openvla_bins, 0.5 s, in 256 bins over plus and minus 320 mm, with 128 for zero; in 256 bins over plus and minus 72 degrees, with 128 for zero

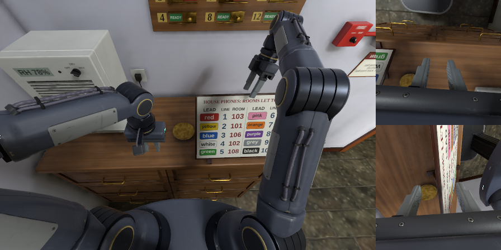R 247 -137 603, -24 76 61, 4 63 -77, 58. L -124 79 526, 0 61 79, -100 0 0, 29. Base. Head 0 52. Camera 773, 0 -61 -79

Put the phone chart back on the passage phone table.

128 145 137 106 128 128 115 128 128 128 128 128 128 67 128 128 128 128 128
